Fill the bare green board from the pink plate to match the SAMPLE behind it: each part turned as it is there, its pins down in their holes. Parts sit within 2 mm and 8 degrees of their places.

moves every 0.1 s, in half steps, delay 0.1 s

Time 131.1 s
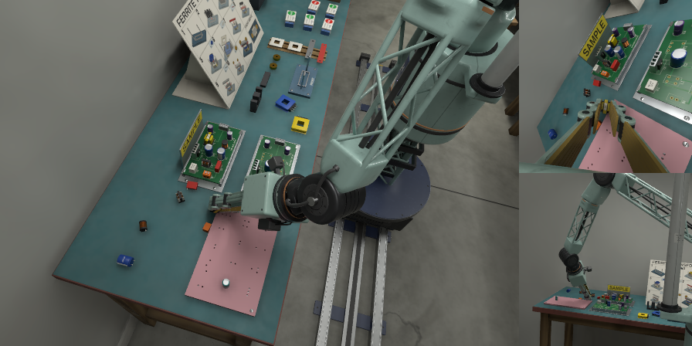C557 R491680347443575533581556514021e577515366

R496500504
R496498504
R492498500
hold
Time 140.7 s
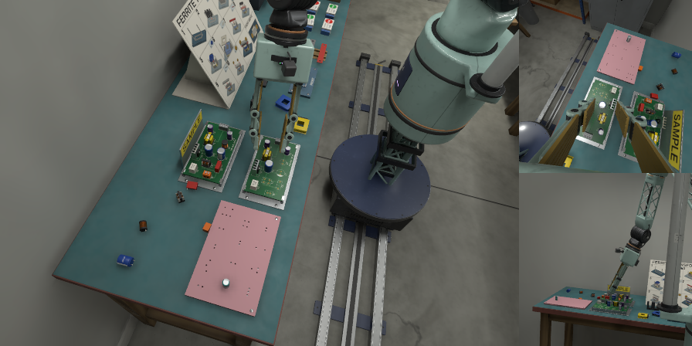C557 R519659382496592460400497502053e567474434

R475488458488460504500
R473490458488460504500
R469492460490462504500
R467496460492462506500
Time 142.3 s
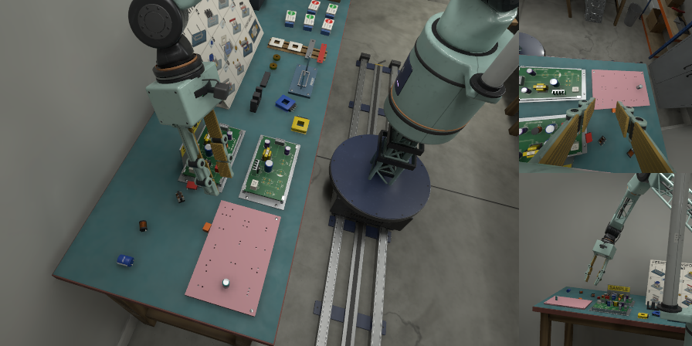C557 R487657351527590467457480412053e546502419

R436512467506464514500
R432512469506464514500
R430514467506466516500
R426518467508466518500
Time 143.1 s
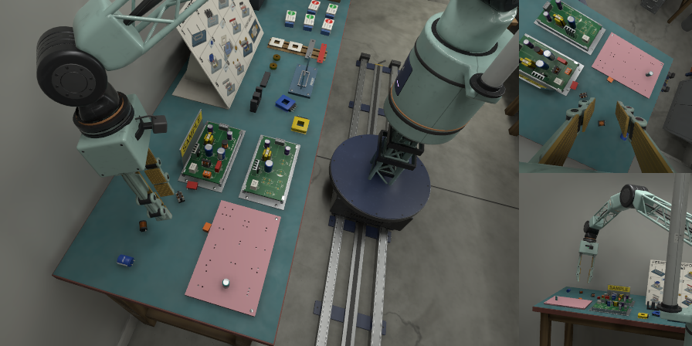C557 R457663339521598492511490401053e535534401

R412554475512476522500
R438560483508484516500
R466564490504494510500
R488552498
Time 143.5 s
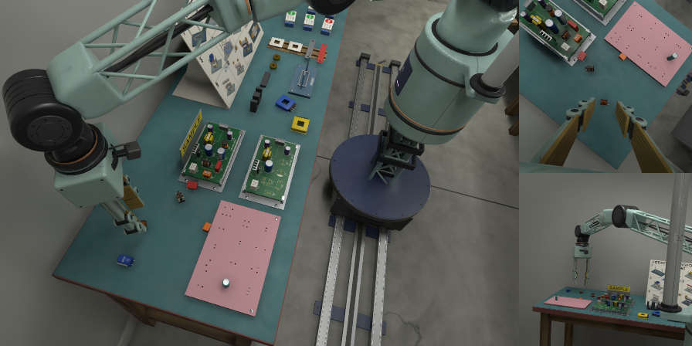C557 R442673335512599503526500403053e531560393

R496532498
R498514498498500504500
hold
hold
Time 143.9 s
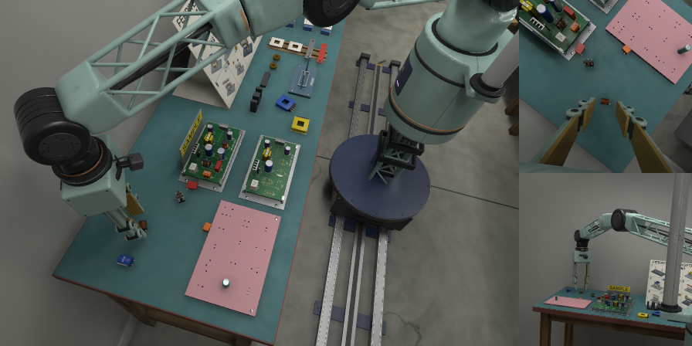C557 R441680334510599503526500403053e530565392

hold
hold
R500512500
R500522500
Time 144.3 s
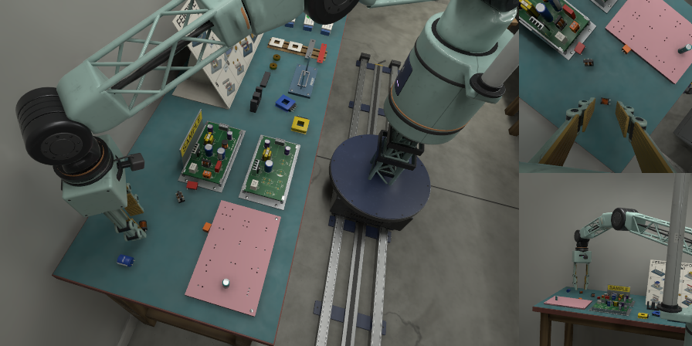C557 R441679334510600502526500403053e530564392

R500526500
R500518500
R500510500
R500508500
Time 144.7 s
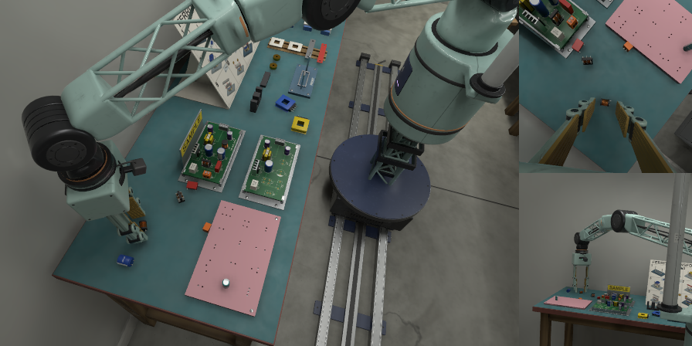C557 R442684334510599502526500403053e530567392

hold
R500502500500500500469
hold
hold
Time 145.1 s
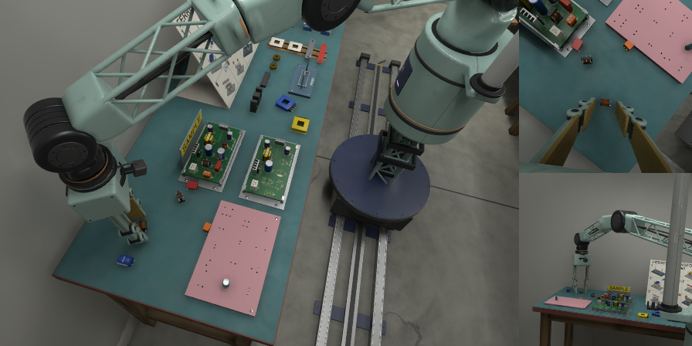C557 R441685334510600502526500403047e530567392

hold
hold
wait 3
R502486500502500502500
R508474500504504504500
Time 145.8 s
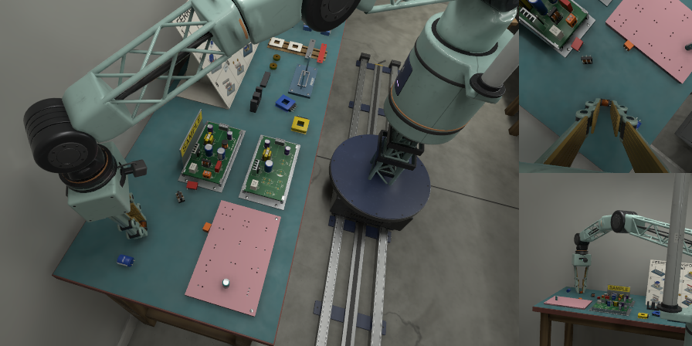C557 R441685334510600502526500403026e530567392

R522468500512510508500
R534476500522516514500
R546486497528520518500
R548488497528520522500
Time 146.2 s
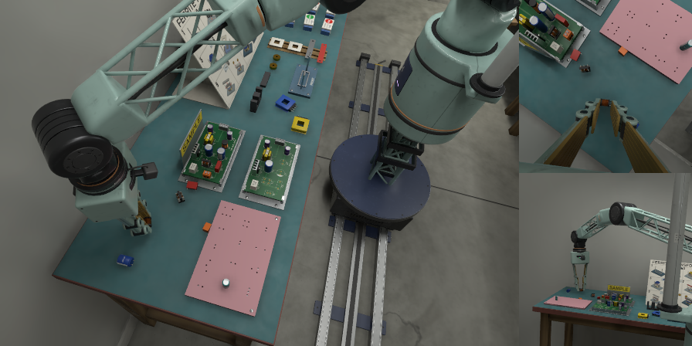C557 R446680335504599511517510402026e534557389

R550492499526520524500
R552492501524518526500
R554494501522516528500
R558494499522514530500
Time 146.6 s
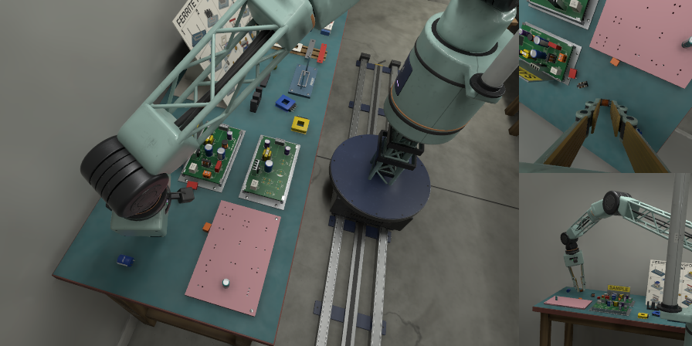C557 R456678335490596527501527404026e545545379

R560496501518514532500
R564496501514512534500
R568498503511510536500
R572498505507506536500
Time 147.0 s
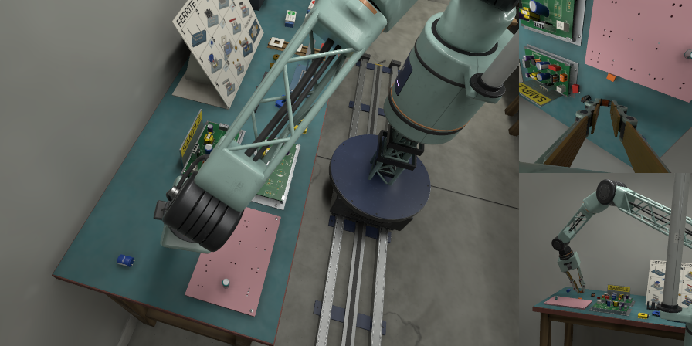C557 R469677335471588538485535408026e558534370

R572500507503504536500
R576500509496504532500
R576500509490502528500
R574500511484502524500
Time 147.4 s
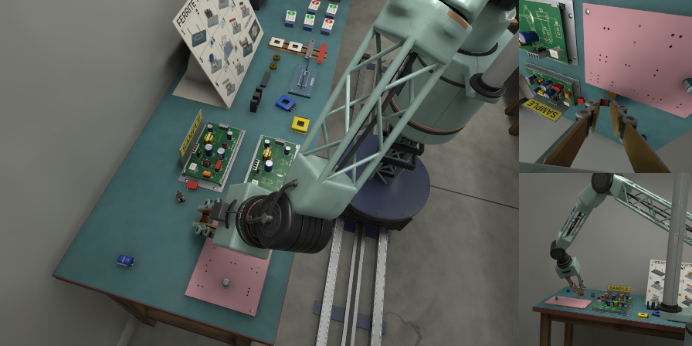C557 R484677337451578538474528408026e573523364

R572502511480502518500
R570504511476502514500
R562504511478502508500
R548506509480502502500
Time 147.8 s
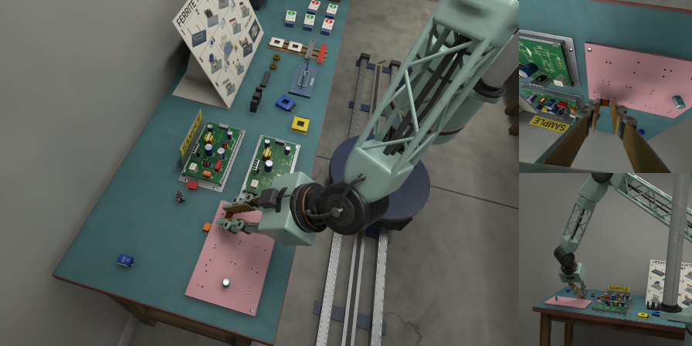C557 R498678339439575526472510405026e583513363

R534508508486504498500
R522510506490504498500
R512512502494502498500
R504514502
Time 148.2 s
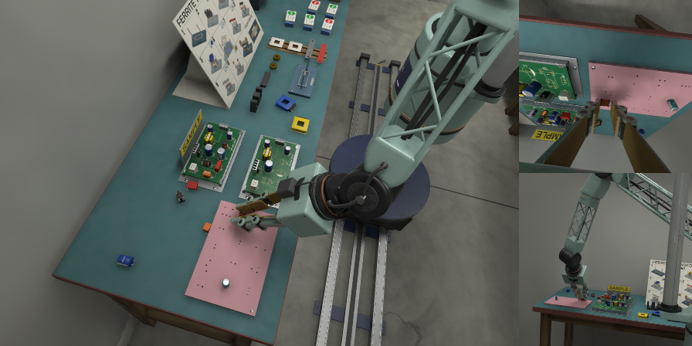C557 R505679340438577519470500404026e586508364

R500512502
R500508500
hold
hold
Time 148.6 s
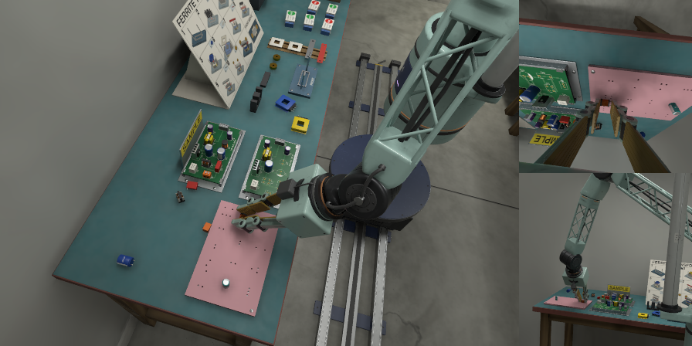C557 R505682340439577519470500405026e586509364

R500500500
hold
R500500500500500500512
hold
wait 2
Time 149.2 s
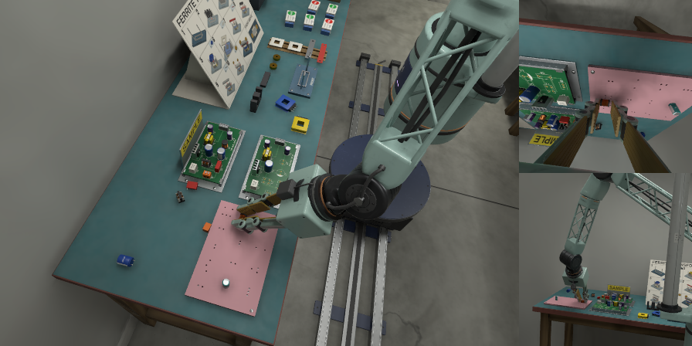C557 R505682340439577519470500405034e586509364

hold
hold
R500486500500500500505
R498468500500502500500
R498450500500510496500
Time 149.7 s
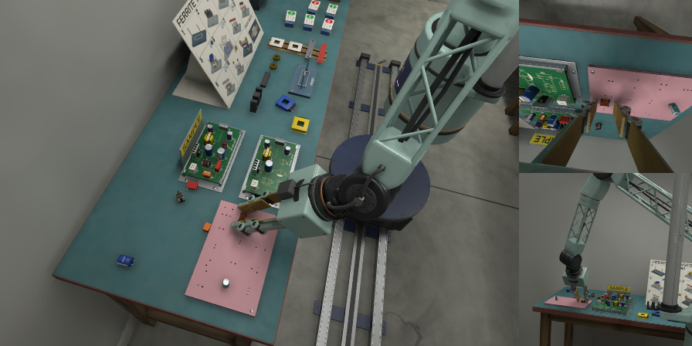C557 R505681340439577519470500404043e586509364

R498448498500522490500
R498458496498530484500
R496472496496532480500
R496484498494530476500
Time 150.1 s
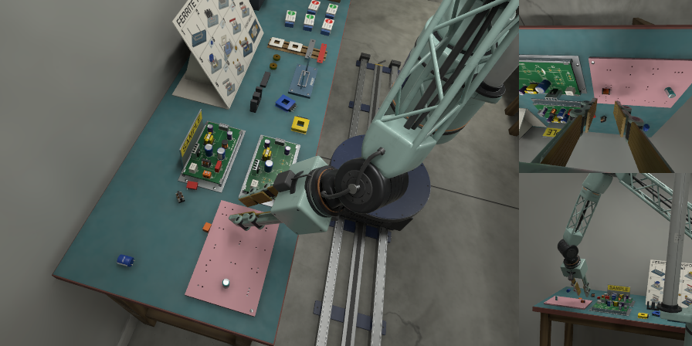C557 R505671340446580525459501409043e587503368

R494488498490528474500
R494490500488526472500
R494492500486526472500
R494494502484524472500
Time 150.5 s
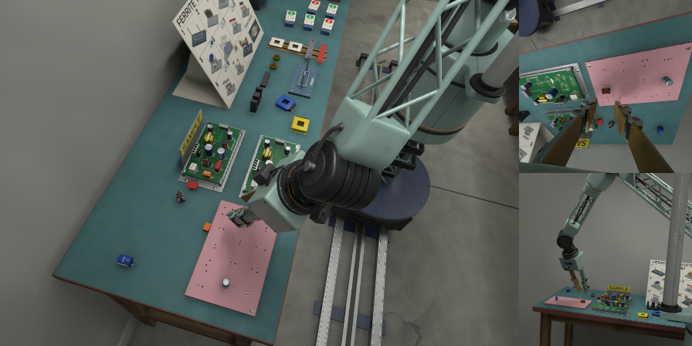C557 R504668339466589529442504419043e581502373

R494494502480522472500
R494494504478520470500
R494496506478520470500
R492496506476520470500
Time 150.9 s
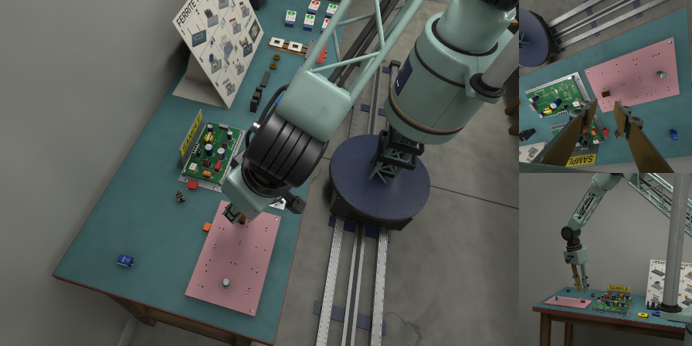C557 R503666340488597522431507428043e573502381

R494498506474518472500
R494498506474518472500
R496500506472518472500
R494502508472516474500
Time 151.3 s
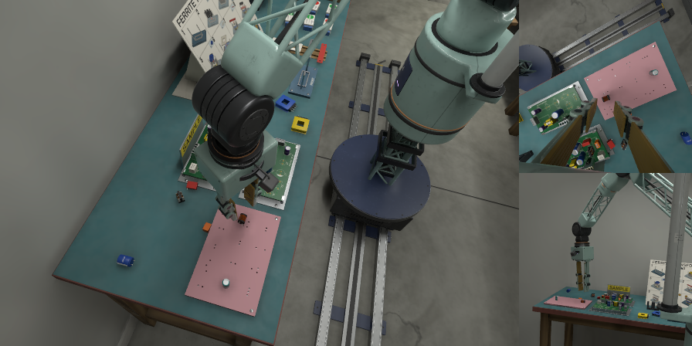C557 R502665340508600506423510436043e563502391

R494502510470516474500
R496502508470518476500
R496504508468518476500
R500502508468518478500
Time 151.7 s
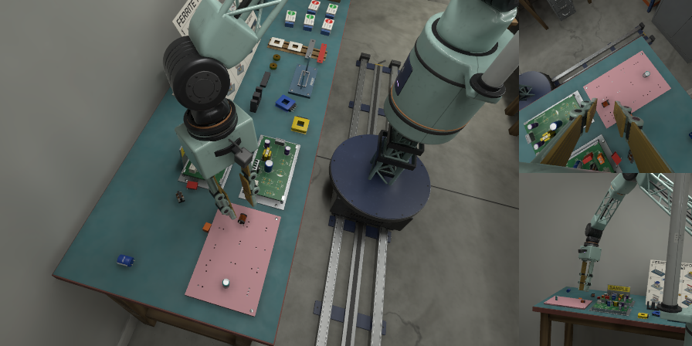C557 R501666342523596485418511444043e554504401

R498504508468518478500
R498504508468520480500
R498506510468520480500
R502506510468522482500
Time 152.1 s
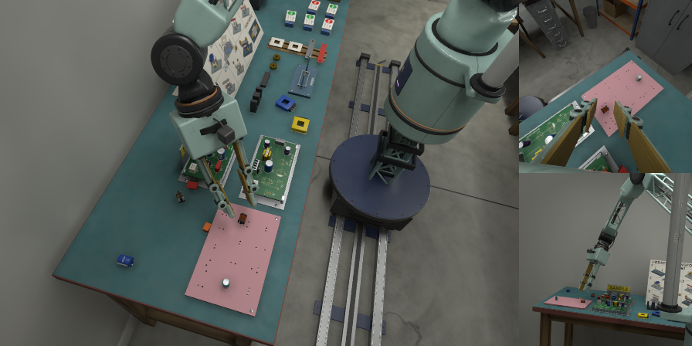C557 R501666342532587463413512452043e546507412

R500508508468522482500
R502506508468524484500
R502508508470526486500
R504508508472526488500
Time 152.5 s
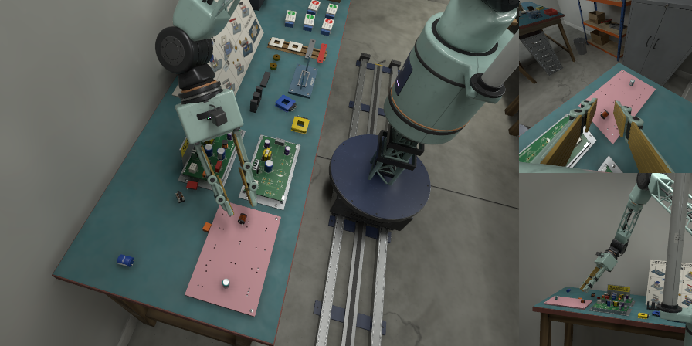C557 R501667344534573440408512463043e538511422

R506510508472528490500
R506508506472530492500
R506508506474532494500
R508510504478532496500
